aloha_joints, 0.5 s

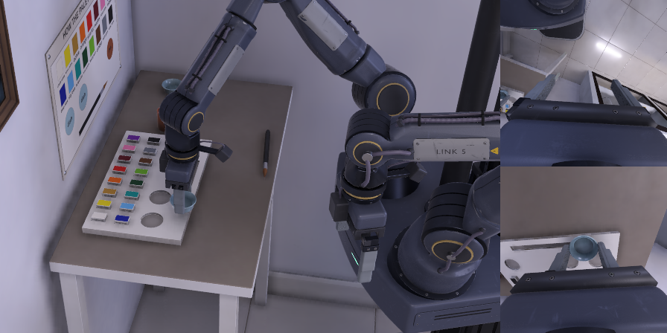R joints 1 43 11 98 -41 50 57, 487 -167 62, 0 -4 -100, 35 94 -4, 54. L joints -28 -17 -12 123 -23 80 22, 261 241 270, 0 0 -100, 0 100 0, 110. Torso joints 530. Base. Camera 643 1154 1209, -17 -76 -62, -98 20 3
[-0.490, -0.290, -0.217, 2.154, -0.405, 1.391, 0.383, 1.00, 0.020, 0.753, 0.191, 1.709, -0.708, 0.872, 0.991, 0.49, 0.530, 0.000, 0.000, 0.000]

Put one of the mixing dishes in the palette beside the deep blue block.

[-0.490, -0.293, -0.215, 2.152, -0.404, 1.396, 0.383, 1.00, -0.027, 0.919, 0.166, 1.426, -0.726, 0.981, 0.944, 0.45, 0.529, 0.000, 0.000, 0.000]
